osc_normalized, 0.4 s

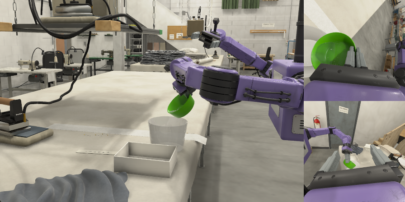R 427 -279 460, 29 96 -7, 90 -24 37, 94. L 468 -99 235, -1 -81 -59, -71 -41 58, 8. Camera 311 1182 461, 23 -95 -20, -97 -24 0

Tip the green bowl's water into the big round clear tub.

[0.000, 0.000, 0.000, 0.000, 0.000, 0.000, -1.00, 0.128, 0.058, 0.054, -0.205, 0.326, 0.054, 0.99]
